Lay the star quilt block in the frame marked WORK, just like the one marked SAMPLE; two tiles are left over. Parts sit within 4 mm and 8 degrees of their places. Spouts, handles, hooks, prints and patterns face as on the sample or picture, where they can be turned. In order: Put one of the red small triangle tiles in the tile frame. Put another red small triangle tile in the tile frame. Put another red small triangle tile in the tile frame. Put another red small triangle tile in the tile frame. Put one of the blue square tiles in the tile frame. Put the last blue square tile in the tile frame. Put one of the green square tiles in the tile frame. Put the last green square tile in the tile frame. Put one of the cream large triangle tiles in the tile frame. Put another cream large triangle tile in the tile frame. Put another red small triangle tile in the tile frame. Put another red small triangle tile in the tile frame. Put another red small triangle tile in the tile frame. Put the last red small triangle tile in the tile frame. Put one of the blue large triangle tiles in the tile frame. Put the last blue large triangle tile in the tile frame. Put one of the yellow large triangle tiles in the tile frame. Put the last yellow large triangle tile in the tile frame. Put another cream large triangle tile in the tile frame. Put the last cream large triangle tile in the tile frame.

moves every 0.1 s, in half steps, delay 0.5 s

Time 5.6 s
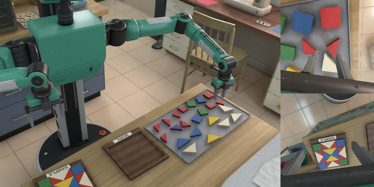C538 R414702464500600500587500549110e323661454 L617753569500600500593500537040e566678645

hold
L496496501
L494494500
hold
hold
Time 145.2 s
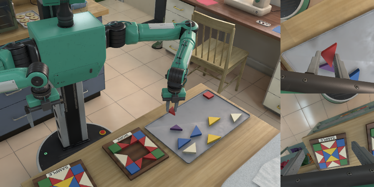C538 R414702464500600500587500549110e323662454 L546749535499600500600501506030e572680625

L452498458497538499500
L454498457497538499500
L454496457500538500500
L455498459500538500500
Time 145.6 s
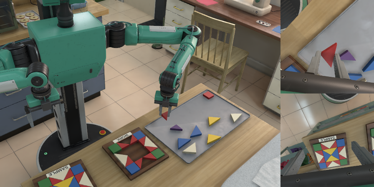C538 R414702464500600500587500549110e323662455 L537749526499600501598501478030e573681612

L455498459500538500500
L455498459500536500500
L452498458500538500500
L452498458498538501500
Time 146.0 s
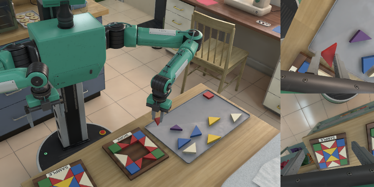C538 R414702464500600500587500549110e323663455 L527749517500600500588500453030e573681598

L455498459498538501500
L455498459500536500500e478496435
L455498459500538500500
L455498459500538500500
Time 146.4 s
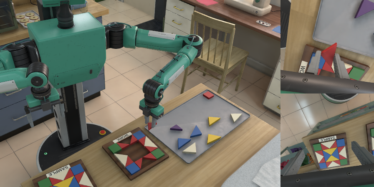C538 R414702464500600500587500549110e323663455 L518749508500600501572501431030e571681585

L455500459500538500500
L454498457498538501500
L453502460498538501500
L455504459498538501500
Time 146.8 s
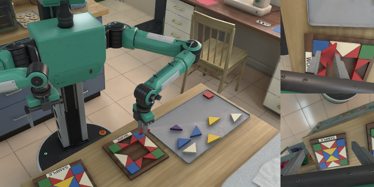C538 R414702464500600500587500549110e323662455 L508748499500600501551501414030e568681571

L455510459499536498500e463500441
L455514459499536498500
L462518465498532501500
L471520472498526501500
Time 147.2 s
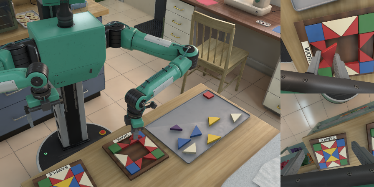C538 R414702464500600500587500549110e323662455 L499749490500600501525501403030e562682559

L480518482500518500500
L488514490500512500500
L495508498
L498504501
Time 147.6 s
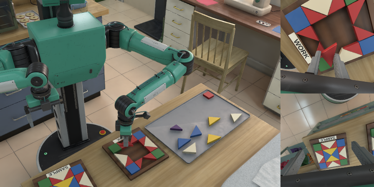C538 R414702464500600500587500549110e323662455 L489751481501600501499501400030e555682547

L499500503
hold
hold
hold
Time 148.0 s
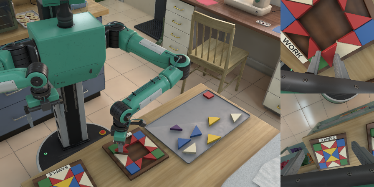C538 R414702464500600500587500549110e323662455 L486755477500600501487501401030e551685542

hold
hold
L501498504
hold
hold
L501498502
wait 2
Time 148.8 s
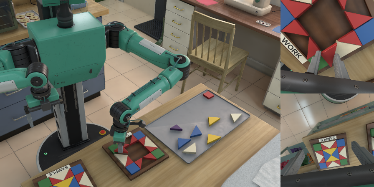C538 R414702464500600500587500549110e323662455 L485756477500600501487501401030e550685542

L501504502
L501510502
L501514502
L501512502
L496508501
L494506500
L494504500
